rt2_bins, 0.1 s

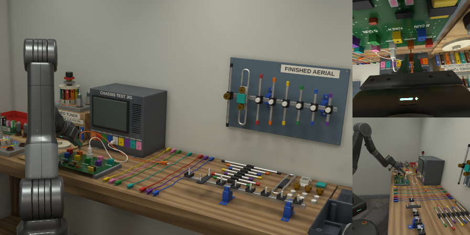R 186 594 76, 52 54 -67, -72 70 1, 12. Base. Camera 99 -1245 644, 26 94 -24, 97 -25 4

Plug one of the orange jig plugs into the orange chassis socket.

0 128 128 126 128 128 128 255 128 128 128
